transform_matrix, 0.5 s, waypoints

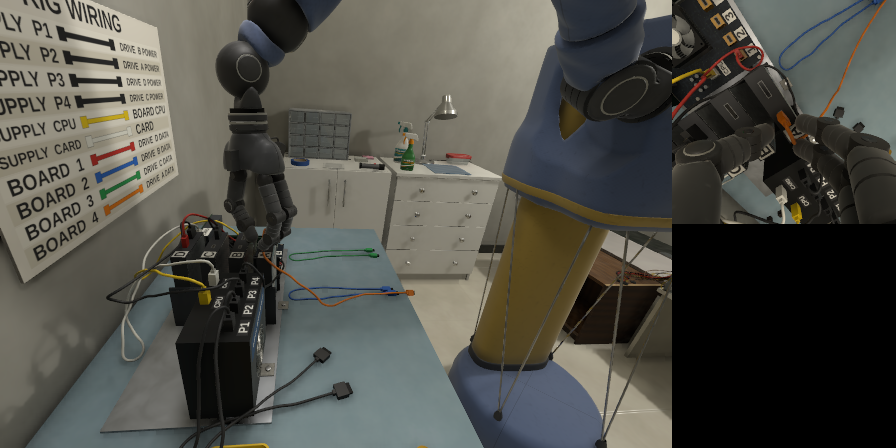R 294 -988 984, 6 7 -100, 55 83 10, 21, tips 0 -22 177, 15 21 178, -15 21 178. Base. Camera 787 -902 1231, -91 9 -41, 7 100 7
matrix: -0.831 0.553 0.065 0.294 0.556 0.828 0.074 -0.988 -0.013 0.097 -0.995 0.984; gripper: 0.021; thumb: 0.000 -0.022 0.177; index: 0.015 0.021 0.178; middle: -0.015 0.021 0.178
base: 0.000 0.000 0.000

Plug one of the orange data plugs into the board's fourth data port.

matrix: -0.831 0.553 0.064 0.288 0.556 0.828 0.074 -0.986 -0.012 0.097 -0.995 0.988; thumb: 0.000 -0.023 0.176
